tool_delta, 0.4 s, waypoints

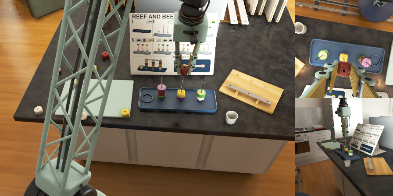R 148 805 848, 0 100 0, -100 0 5, 30. Camera 1018, -1 76 65, 100 1 0

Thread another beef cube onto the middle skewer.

R500500550500500500497
